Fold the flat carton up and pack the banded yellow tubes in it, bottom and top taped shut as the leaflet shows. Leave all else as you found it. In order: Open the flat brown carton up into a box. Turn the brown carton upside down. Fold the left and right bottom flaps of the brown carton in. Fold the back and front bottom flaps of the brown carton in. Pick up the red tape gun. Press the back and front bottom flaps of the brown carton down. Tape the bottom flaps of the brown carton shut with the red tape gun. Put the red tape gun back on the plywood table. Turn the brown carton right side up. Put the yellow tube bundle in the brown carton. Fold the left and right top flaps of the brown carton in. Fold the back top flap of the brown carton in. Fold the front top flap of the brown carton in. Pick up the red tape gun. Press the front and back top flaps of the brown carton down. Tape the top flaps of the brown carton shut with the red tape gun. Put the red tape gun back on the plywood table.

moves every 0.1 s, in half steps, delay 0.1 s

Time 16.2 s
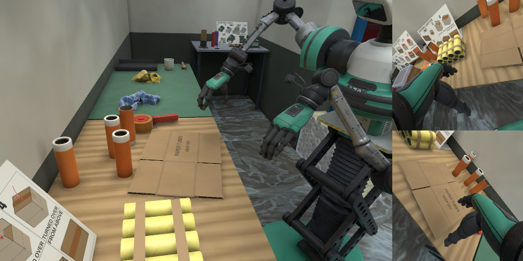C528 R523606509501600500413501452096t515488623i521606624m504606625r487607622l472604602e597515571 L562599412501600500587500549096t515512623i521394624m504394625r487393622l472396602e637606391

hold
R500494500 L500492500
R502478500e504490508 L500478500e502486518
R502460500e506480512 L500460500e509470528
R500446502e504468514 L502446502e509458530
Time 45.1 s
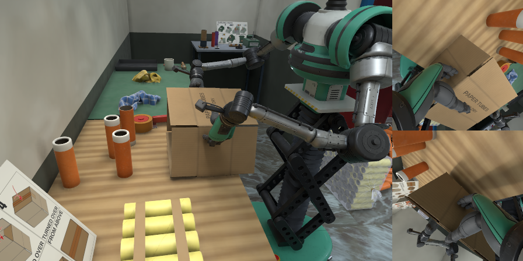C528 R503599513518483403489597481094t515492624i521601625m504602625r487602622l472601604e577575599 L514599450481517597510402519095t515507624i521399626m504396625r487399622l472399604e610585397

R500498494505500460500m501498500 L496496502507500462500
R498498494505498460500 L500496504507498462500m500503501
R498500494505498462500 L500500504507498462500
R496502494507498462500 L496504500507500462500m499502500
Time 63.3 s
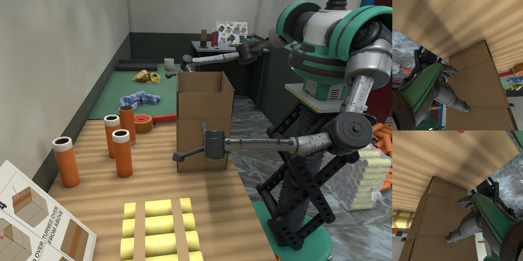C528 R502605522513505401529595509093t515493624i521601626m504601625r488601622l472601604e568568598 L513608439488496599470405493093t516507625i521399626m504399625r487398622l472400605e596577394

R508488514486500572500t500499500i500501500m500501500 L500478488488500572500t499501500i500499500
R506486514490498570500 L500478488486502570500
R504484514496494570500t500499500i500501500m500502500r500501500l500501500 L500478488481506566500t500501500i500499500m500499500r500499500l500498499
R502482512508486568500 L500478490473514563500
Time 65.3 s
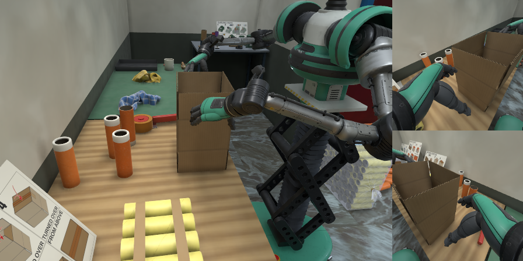C528 R506588532519585451419486443096t515488623i521605625m504606625r487607622l472604602e586555616 L516588431509585551590515459096t515512623i521394624m504394625r487393622l473399604e613570383

R504478500525436529500 L504478502471564523500
R504478498525436529500 L504478502471564525500
R504478498523436527500 L504478500471564525500
R506478500523436527500 L504478500471564523500
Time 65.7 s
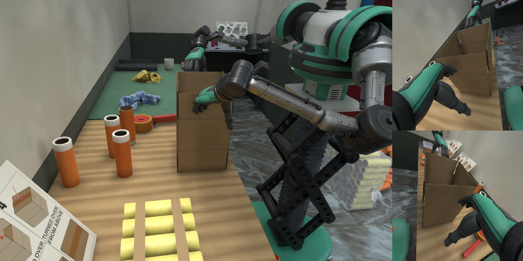C528 R507584533517596476457485411096t515488623i521605625m504606625r487607622l472604602e576559610 L517583430512596527559515421096t515512623i521394624m504394625r487393622l473399604e601567384

R506480500523438527500 L506480502473560523500
R506484500521448524500 L506482502476550519500
R504488500514462518500 L504488500482538514500
R502492500508480510500 L502494500490520506500
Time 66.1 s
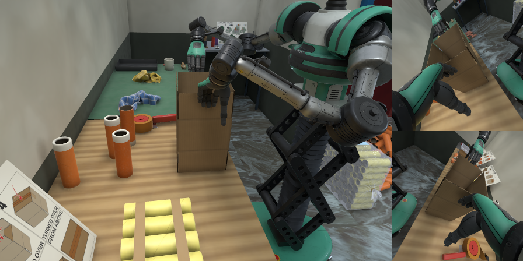C528 R507580533504600496501496400096t515488623i521605625m504606625r487607622l472604602e567558604 L518580429503600504519504402096t515512623i521394624m504394625r487393622l473399604e592563386

L502498502
L500498500500500500500
hold
hold
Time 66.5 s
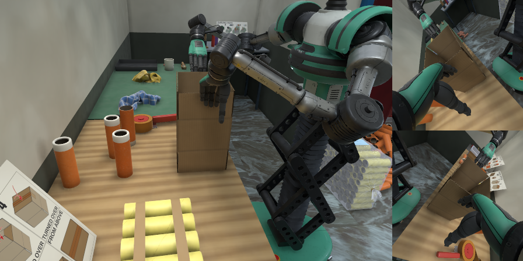C528 R507579533500600500510500401096t515488623i521605625m504606625r487607622l472604602e565558603 L518579429500600500510500400096t515512623i521394624m504394625r487393622l473399604e590562386

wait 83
R502502490500496500500 L500500512500496500500
R506504478500492500500 L501502526500492500500
R507504462 L499504540500492500500
R507504452498496500500 L495506548
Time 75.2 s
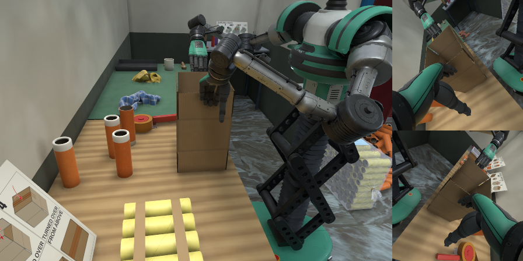C528 R508579531500600500513500401096t515488623i521605625m504606625r487607622l472604602e564559601 L518579432500600500513500401096t515512623i521394624m504394625r487393622l473399604e590563387

R507510446 L495510554
R505518446500502500500m500503499 L495516554500502500500
R505526450m500505499 L495526548500504500500m501496499
R503536456500504500500i499504498m499504499 L497538544500504500500i501497499m501496499
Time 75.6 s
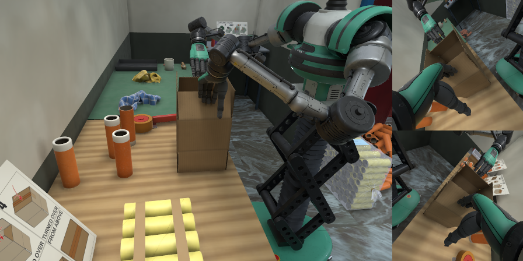C528 R509581521500600500514500401096t515488623i522602625m504604626r488606622l472604602e561561596 L517581442500600500515500401096t515512623i520397625m504396626r487395622l473399604e588565390

R501546464i499506498m499505499 L499546536500504500500
R499554472500504500500m499507499 L501554528500504500500i501495499m500494500
R500558486i500504499m499509499 L500558514m500492499
R500562498i501500500m499509499 L500560502i500501500
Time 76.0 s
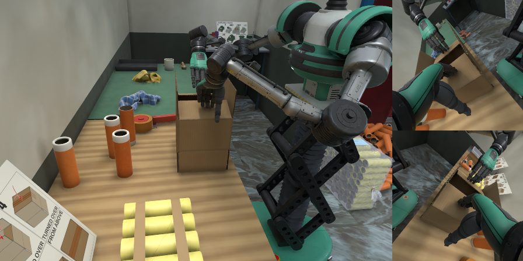C528 R509589514500600499512499401096t515488623i521606624m504602625r488606622l472604602e560565593 L516589449500600500513501401096t515512623i521393624m504398625r487393622l473399604e587569393

R498560512502500500500m500506500 L502560488m500494499
R497556524i500499500m500502500 L502556478
R495550534m500499501 L503550466m500501501
R495542540i500497501m500498501 L505542460m500504501
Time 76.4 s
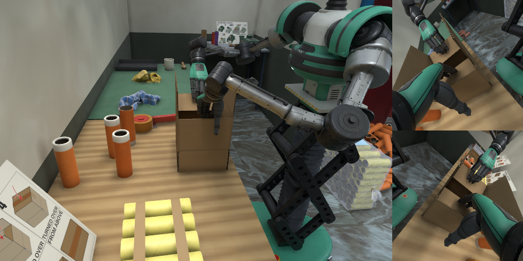C528 R509600515500600499511499401096t515488623i521608623m504612624r488607622l472604602e564568594 L517600448500600501512501401096t515512623i521395624m504389624r487393622l473399604e591572393

R495530536m500497501r500499500 L505530464
R497518526i500495502m500496501 L503520474i499500500
R496510514m501496501r500498500 Ll499498499
R496508510i500494502m501496500r500498501 L500512486i500503501m500501500l499498499
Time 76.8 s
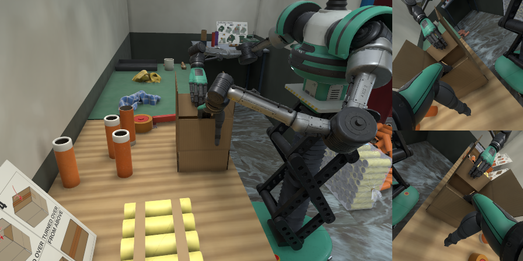C528 R509606521500600498511498401096t515488623i521608623m503610625r487608621l472605602e567568597 L517605442499600501512502401096t515512623i521392623m504392625r487393622l473398604e594572391

Rm501495500r500498501 Lm500502500l498497499
Ri500494502r500498501 Li500505502m500503501
Ri500494502r500498500 Li500506502
Rm500496501l501498501 Li500507502m500504501l501500500
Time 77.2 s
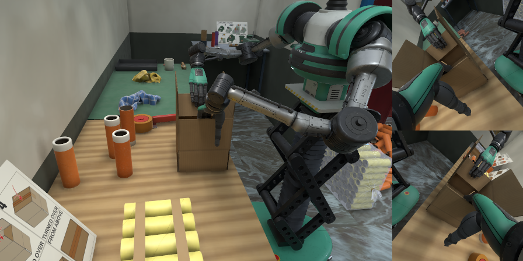C528 R508606521500600499512499401096t515488623i521607624m504607625r487607622l472606601e567568597 L518605442499600501511501401096t515512623i521391623m504392625r487393622l471395602e594572391

Rl501497502
Ri500494502 Li500507503
Ri499493502 Lm500504501l500501501
Ri499492502r500500501l500498501
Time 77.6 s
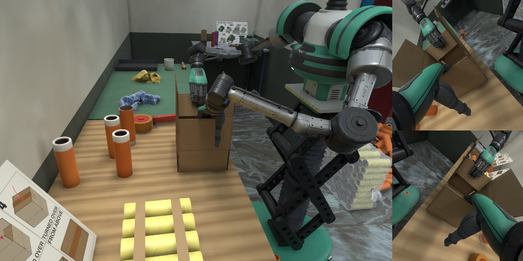C528 R508606521500600499512499401096t515488623i521606624m504606625r488606621l472605602e567568597 L518606441499600501511501401096t515512623i521393623m504393625r487393622l472394601e594572391

Ri499491502r500501500 Li500508503
Ri500491502 Lm500504500l500501501
Ri500491502
Ri500490503l499498501 Li500509503
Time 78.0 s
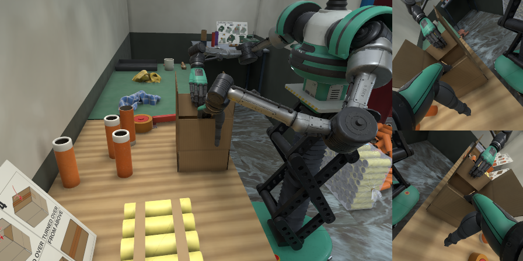C528 R509606521500600499512499401096t515488623i521603624m504605626r488606622l472604602e567568596 L517605442499600501511501401096t515512623i521392624m504394625r487393622l472396602e594572391

Ri500489503m500499500 Ll500499500
R498504504 L500506492
R500498494m500501500 L498500504i500509503
R500486482e490494494 L496488516
